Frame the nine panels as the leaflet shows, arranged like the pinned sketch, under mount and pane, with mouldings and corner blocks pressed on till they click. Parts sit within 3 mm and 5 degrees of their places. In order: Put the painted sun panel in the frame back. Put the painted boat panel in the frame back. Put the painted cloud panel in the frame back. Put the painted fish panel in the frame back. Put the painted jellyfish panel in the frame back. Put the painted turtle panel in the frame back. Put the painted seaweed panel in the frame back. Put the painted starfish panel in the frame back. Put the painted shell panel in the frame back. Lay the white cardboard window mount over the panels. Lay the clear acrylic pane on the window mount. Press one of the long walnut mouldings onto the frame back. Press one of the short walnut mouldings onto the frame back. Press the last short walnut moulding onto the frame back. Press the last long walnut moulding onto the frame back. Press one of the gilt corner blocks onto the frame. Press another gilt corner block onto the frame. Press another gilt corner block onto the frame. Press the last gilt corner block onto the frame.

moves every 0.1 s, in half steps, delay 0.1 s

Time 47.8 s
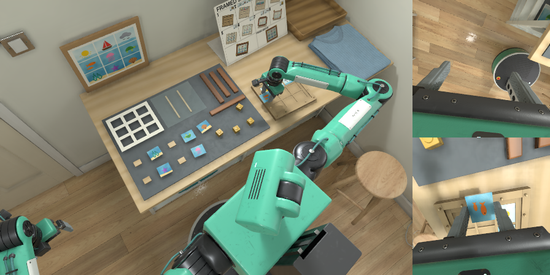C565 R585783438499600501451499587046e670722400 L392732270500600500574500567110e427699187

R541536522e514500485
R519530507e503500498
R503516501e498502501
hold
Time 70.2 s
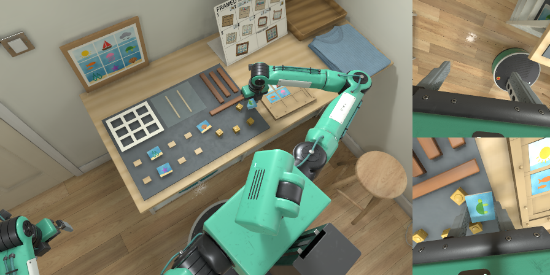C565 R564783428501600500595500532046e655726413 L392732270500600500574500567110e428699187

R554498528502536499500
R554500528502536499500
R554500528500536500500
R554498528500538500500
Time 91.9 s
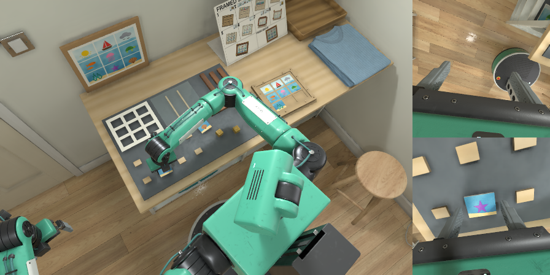C565 R466791349500600500587500549069e534737413 L392732270500600500574500567110e428699187

R503512501
hold
hold
R502498499498500501485
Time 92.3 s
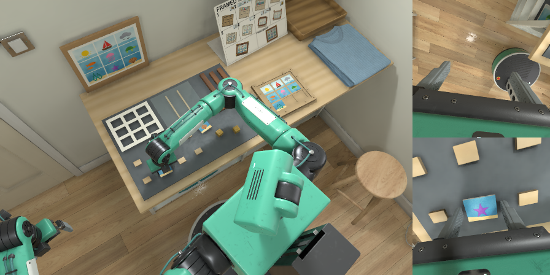C565 R466793349500600500588500548069e534739412 L392732270500600500574500567110e428699187

hold
hold
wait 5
R503496501
hold
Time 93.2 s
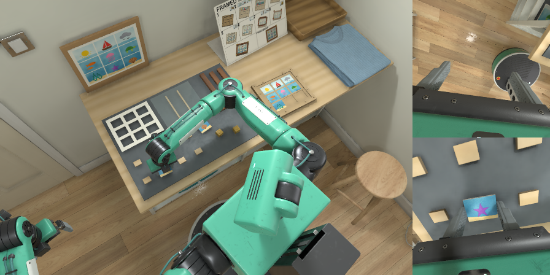C565 R466793349500600499588500548056e534739412 L392732270500600500574500567110e428699187

hold
hold
R503484501
R509468504e500476504
R531456516
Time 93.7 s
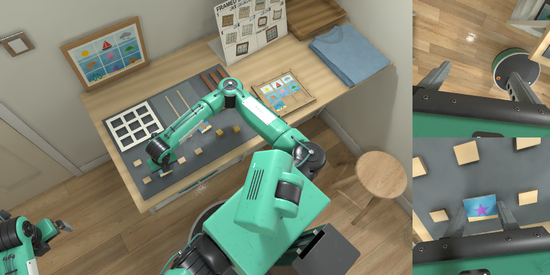C565 R466792349500600499588500548056e534738413 L392732270500600500574500567110e428699187

R556450534
R576466548
R589486554
R592496556
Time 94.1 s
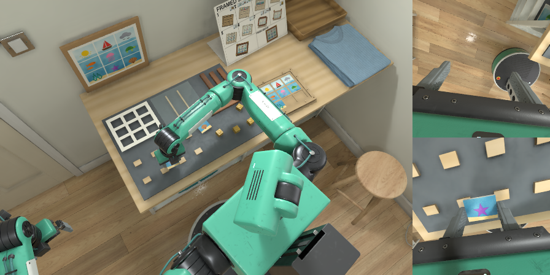C565 R477783356500600499588501548056e544733420 L392732270500600500574500567110e428699187

R592498556502500499500
R593500558e602494537
R593500558e607494531
R593498558e613494525
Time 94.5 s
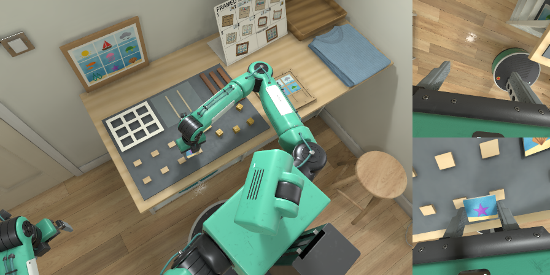C565 R497783368500600500588500548056e567733430 L392732270500600500574500567110e428699187

R592500556e619494519
R592500556
R593498558501500497500
R595500557
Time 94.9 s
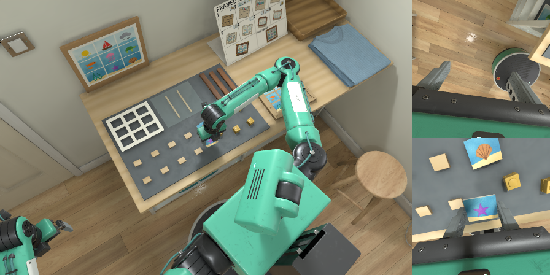C565 R517783381499600500587501548056e594732434 L392732270500600500574500567110e428699187

R594500555
R592500556
R592498556
R592498556
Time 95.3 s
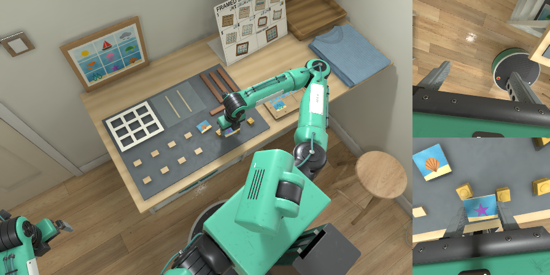C565 R538783393500600500587500549056e623730430 L392732270500600500574500567110e428699187

R592500556
R592500556
R591498555
R591498555
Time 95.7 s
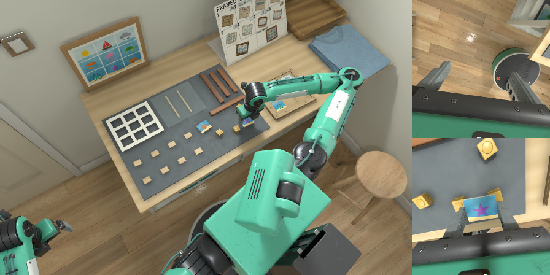C565 R559783406500600500587500549056e651727416 L392732270500600500574500567110e428699187

R592500556501500497500
R591500557
R590498556e562486432
R591498555e554490435
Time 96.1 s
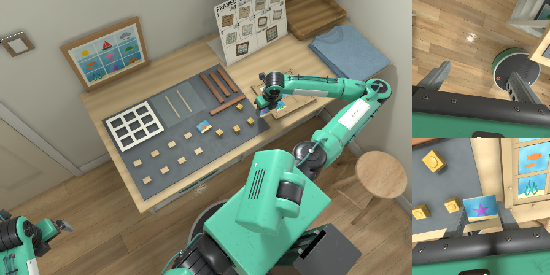C565 R579783418501600500587499549056e669722400 L392732270500600500574500567110e428699187

R591498555e545494440
R592500556
R591506555
R581520549
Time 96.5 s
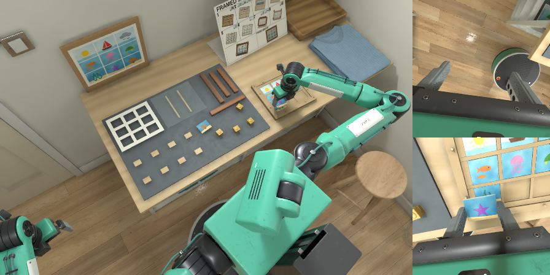C565 R599783431501600500587499549056e680720386 L392732270500600500574500567110e428699187

R567534541
R543538525
R517532509
R503518501
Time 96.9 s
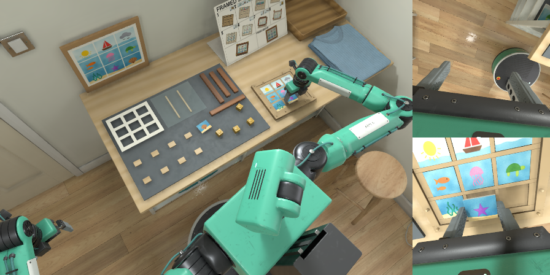C565 R614789440501600500587499549056e683718380 L392732270500600500574500567110e427699187

hold
hold
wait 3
R499498498
hold
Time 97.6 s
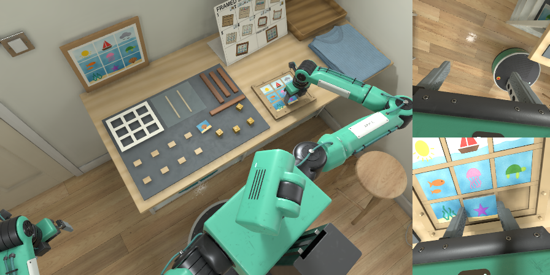C565 R614792440501600500587499548056e683718380 L392732270500600500574500567110e427699187

hold
hold
R500504496496498500500
R499508494494498501500
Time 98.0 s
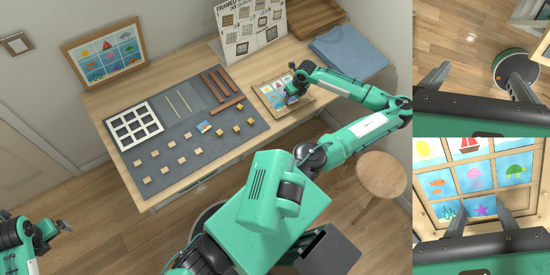C565 R614792440501600500587499549056e683718380 L392732270500600500574500567110e427699187

R500510496496500500500
R501508497
R503502501
R502500503
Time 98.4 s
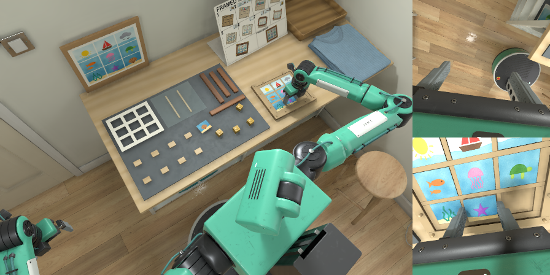C565 R614794439501600497587501549056e682718382 L392732270500600500574500567110e427699187

R501500502504500500500
R502500499507500500500
R501498497504500500500
hold
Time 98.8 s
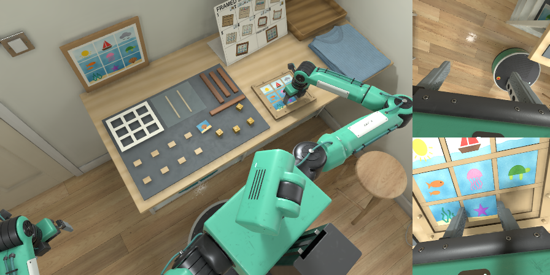C565 R614794440501600500587499549056e682718381 L392732270500600500574500567110e427699187

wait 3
R502500499
R503500498
hold
hold
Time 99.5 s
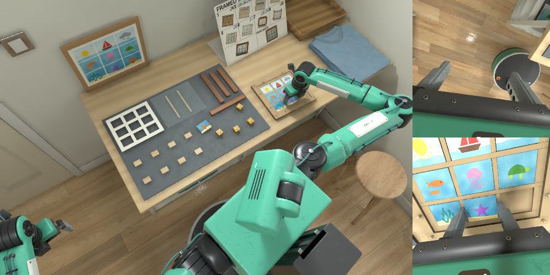C565 R614794440501600500587499549056e682718381 L392732270500600500574500567110e428699187

hold
R502500499500500500504
hold
hold
hold
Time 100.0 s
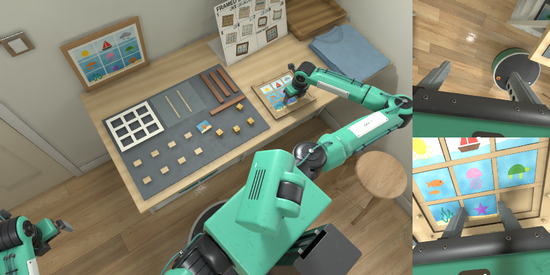C565 R614794440501600500587499549060e683718381 L392732270500600500574500567110e427699187

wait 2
R502484499e504508495
R496468498
R474452488
R448446480500498500503
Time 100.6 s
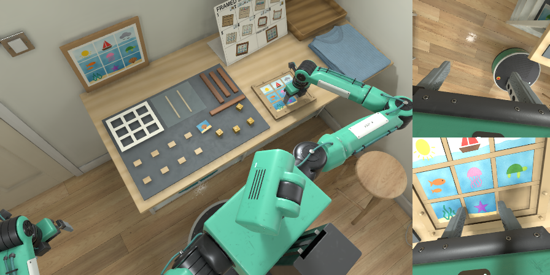C565 R614791439501600500587499549060e683719380 L392732270500600500574500567110e428699187

R424462471500496500500
R409482466500496500500
R403494463500496500500
R403498463500496500503
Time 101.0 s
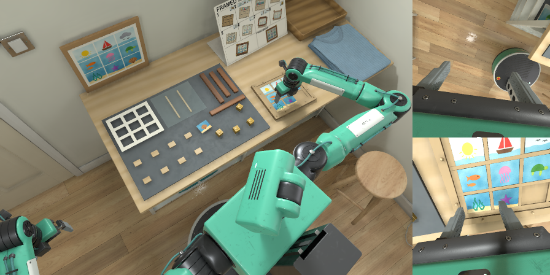C565 R598783434501600500586499551063e678720389 L392732270500600500574500567110e428699187

R405498462501496502500
R404500460499494503500
R403500463
R403498463498496501500
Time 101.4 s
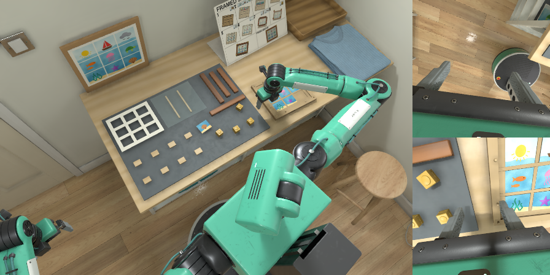C565 R576783426501600501584499554066e666724404 L392732270500600500574500567110e428699187

R403498463500494500500e411516570
R403498463501494502503e405508564
R403498463e397510558
R405498462498496501500e396516551
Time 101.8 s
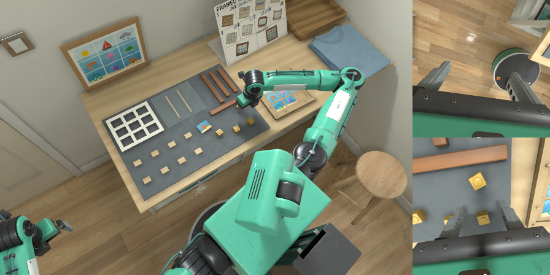C565 R554783418501600500582499557069e646727420 L392732270500600500574500567110e428699187

R405500462498496501500e394512545
R403498463499496503500
R403496463501494502500
R405498462
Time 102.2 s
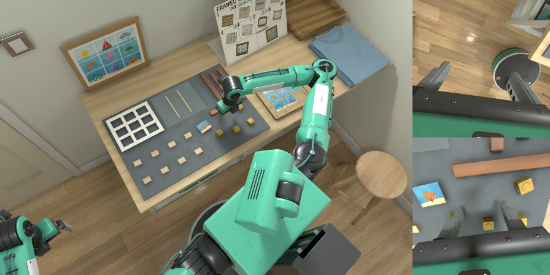C565 R532783410501600500581500559069e622729430 L392732270500600500574500567110e428699187

R410504463499496503500
R420512469498496501500
R448518480
R475520489501498502500e469506500
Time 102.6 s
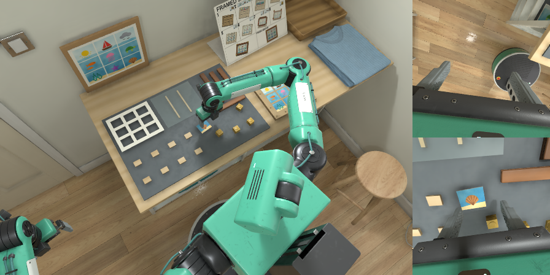C565 R511784402501600500579500562069e598732434 L392732270500600500574500567110e428699187

R495512496
R502502499
hold
hold
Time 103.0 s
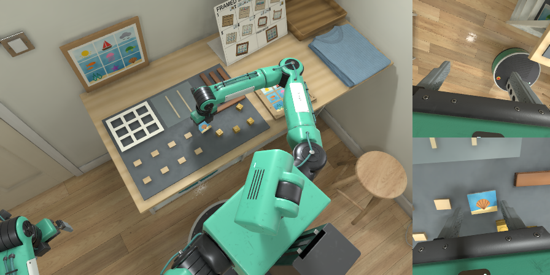C565 R508787401500600500578500562069e594733434 L392732270500600500574500567110e428699187

hold
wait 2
R504498502
hold
hold
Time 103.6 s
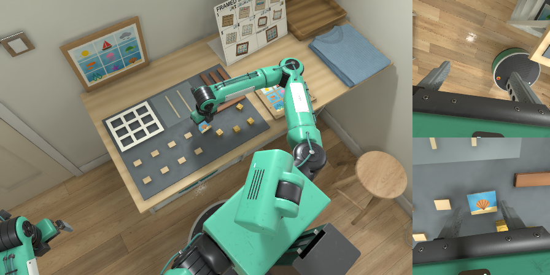C565 R508787401500600500578500563069e595733434 L392732270500600500574500567110e428699187

hold
R506512499
R509524499498502501500
R507528500
R504524500500502500500
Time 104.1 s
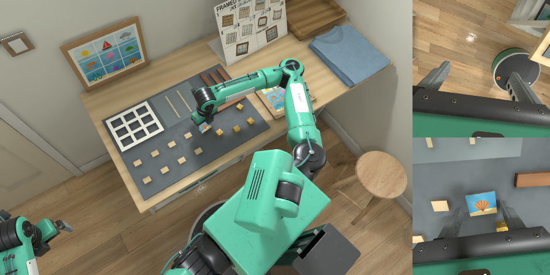C565 R508790401500600499578500562069e596734434 L392732270500600500574500567110e428699187

R502514499
hold
hold
R503498501500500500485
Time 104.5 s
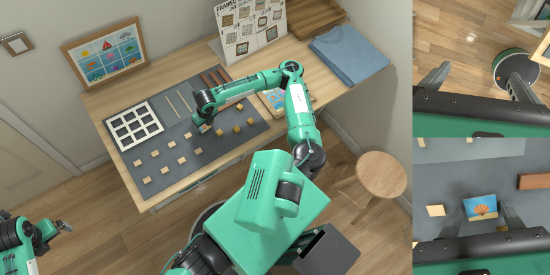C565 R508793401500600499579500561069e596736433 L392732270500600500574500567110e428699187

hold
hold
hold
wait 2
R504484500
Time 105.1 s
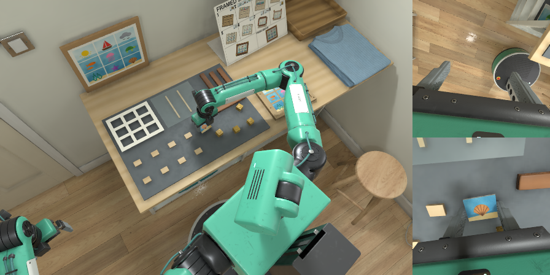C565 R508793401500600499579500561056e596736433 L392732270500600500574500567110e428699187

R510466501
R535454512
R564452525500502500500
R586468534500504500500
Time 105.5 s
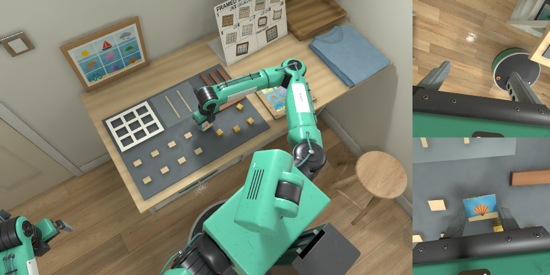C565 R512787403500600500579500561056e599733433 L391733270500600500574500567110e428700187

R598488539500504500500e607480484
R603498539500504500500
R603498539500504500500
R604498540500504500500
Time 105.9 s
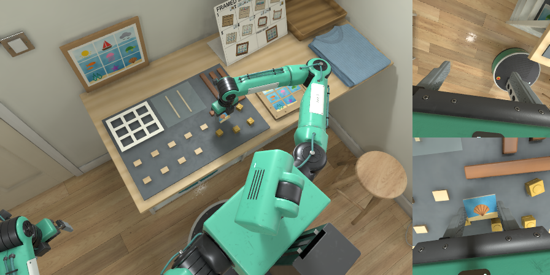C565 R532783410500600500581501559056e623729430 L392732270500600500574500567110e428700187

R604500540500504500500
R603500539499504498500
R603500539
R603500539500504500500
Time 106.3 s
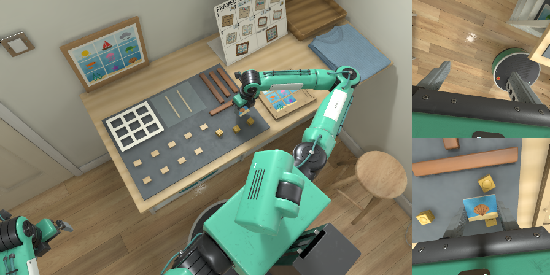C565 R555783419499600499583501557056e648727418 L392732270500600500574500567110e428700187

R603500539
R600498538502504499500
R601498540501504497500
R603500539499504498500
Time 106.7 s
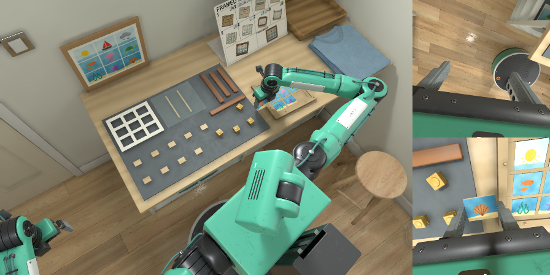C565 R578783428499600500584501554056e667724402 L392732270500600500574500567110e428699187

R603500539500504500500
R601498540500504500500
R602498537500504500500e538492442
R600500538502504499500e530496449
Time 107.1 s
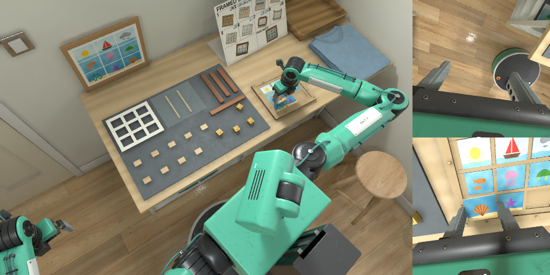C565 R600783437499600499585501552056e679720387 L392732270500600500574500567110e428699187

R598504539502504499500e522494459
R592520536500504500500e517494466
R579534530e512496477
R548536518e505500490
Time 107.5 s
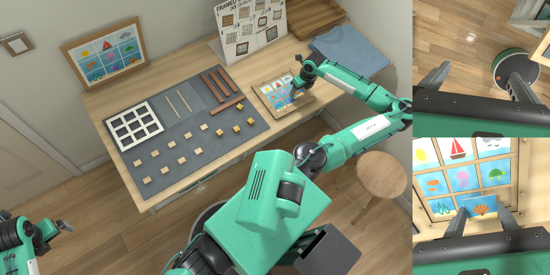C565 R622785445499600499587501549056e684718377 L392732270500600500574500567110e428699187

R519530505502502499500
R504518500
hold
hold
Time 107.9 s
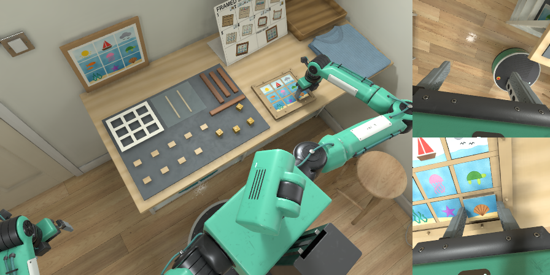C565 R629792447499600499587501549056e685718376 L392732270500600500574500567110e428699187

hold
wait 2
R498498497
hold
R499498498
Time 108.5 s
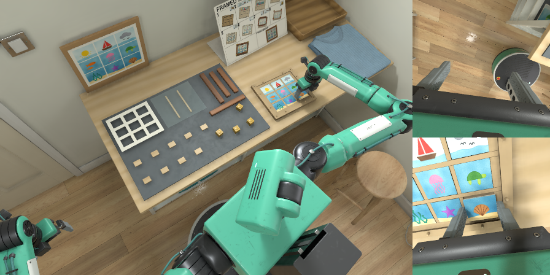C565 R628792447499600500588501548056e685718376 L392732270500600500574500567110e428699187

hold
hold
R501502497496500500500
R498506497492500502500
R499508498
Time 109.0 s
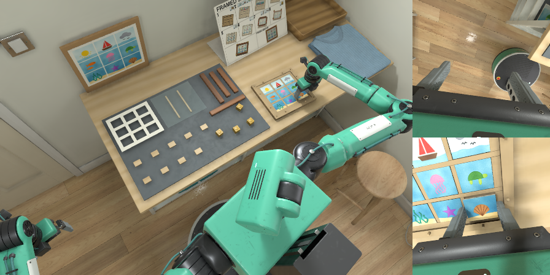C565 R628792447499600498587502548056e685718377 L392732270500600500574500567110e428699187

R502506499
R503502501
R501500502
R500500500503500498500
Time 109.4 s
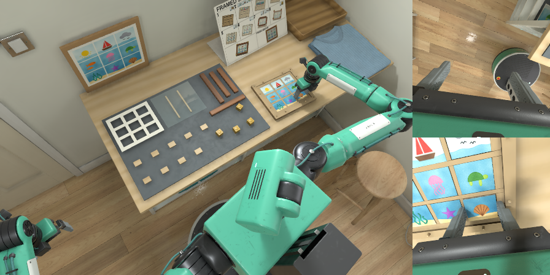C565 R628794447498600496588503548056e684718378 L392732270500600500574500567110e428699187

R502502499506500499500
hold
R500500500503500501500
hold
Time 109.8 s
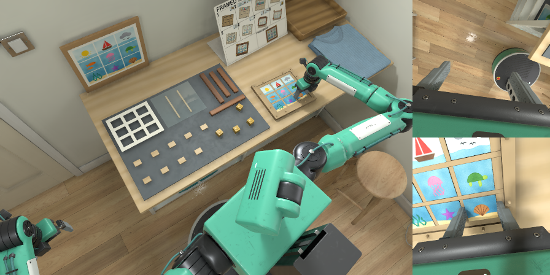C565 R628794447499600499587501548056e685718377 L392732270500600500574500567110e428699187

hold
R500498500500500500504
hold
hold
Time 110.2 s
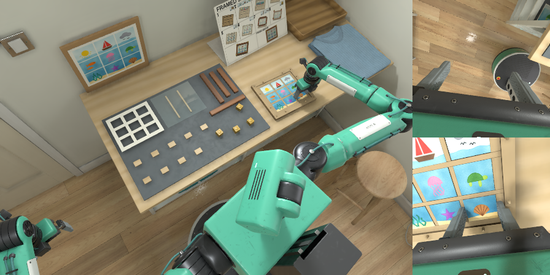C565 R628794447499600499587501548060e685718377 L392732270500600500574500567110e428699187

hold
hold
hold
R501486497
R498468497500500500503
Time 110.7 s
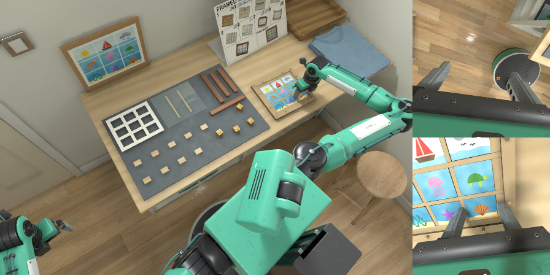C565 R628794448499600499587501548060e685718377 L392732270500600500574500567110e428699187

R476452491
R449446484500498500503
R423460481
R408480476500500500504
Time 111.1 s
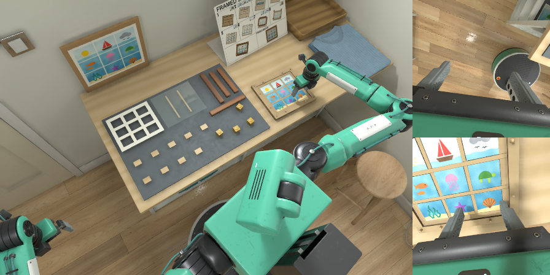C565 R622785446499600499587501549066e684718378 L392732270500600500574500567110e428699187

R401494476
R400498474500498500504
R400498474
R400498474500500500503
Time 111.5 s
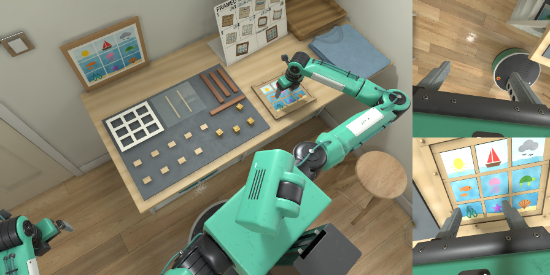C565 R600783441500600499587501550074e677720390 L392732270500600500574500567110e428699187

R400498474
R400500474500498500504
R400500474
R400498474501500502503
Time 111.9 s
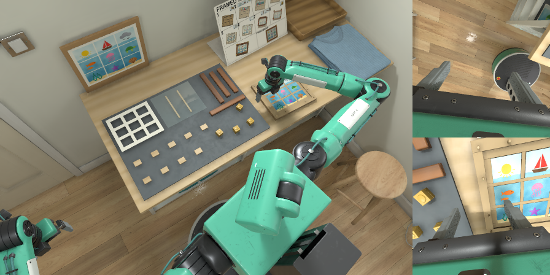C565 R578783436500600499587500550081e665724405 L392732270500600500574500567110e428699187

R400498474e419512563
R401498476498498501504e412506560
R401498476
R402498473501500502504
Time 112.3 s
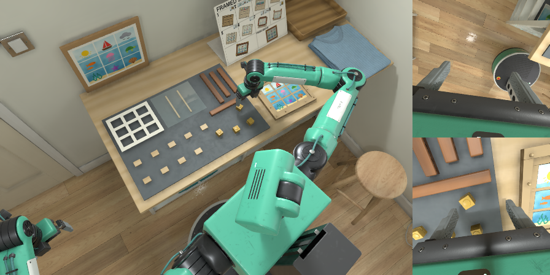C565 R555783431500600499586500550088e647727419 L392732270500600500574500567110e428699187

R400498474501500502500
R400498474
R401498476500498500500
R401498476e396504525
